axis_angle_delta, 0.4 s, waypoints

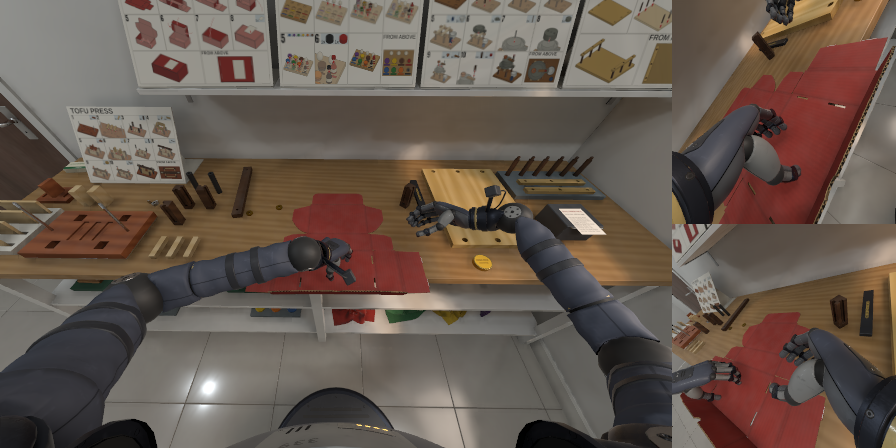R 563 -228 980, -21 84 -51, 98 18 -11, 44, tips 15 18 124, 21 76 125, 4 77 125, -12 77 122, -27 79 109. L 486 -8 882, 3 -3 -100, -83 56 -4, 62, tips 15 -8 124, 21 -85 125, 4 -85 125, -12 -86 122, -27 -88 109. Base. Head 0 48. Camera 129 0 1470, 67 0 -74, 0 -100 0

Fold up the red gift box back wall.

right position: 4.9 0.7 -2.3; rotation: 0.50 0.68 -0.54 37.3; gripper: 4.4; thumb: 0.0 0.0 0.0; index: 0.0 -0.1 0.0; middle: 0.0 0.0 0.0; ring: 0.0 0.1 0.0; little: 0.0 0.0 0.0
left position: -1.4 -4.9 -1.6; rotation: -0.01 -0.05 1.00 18.9; gripper: 6.2; thumb: 0.0 0.0 0.0; index: 0.0 0.0 0.0; middle: 0.0 0.0 0.0; ring: 0.0 0.0 0.0; little: 0.0 -0.1 0.0
base: 0.0 0.0 0.0
head: 0.2 0.0
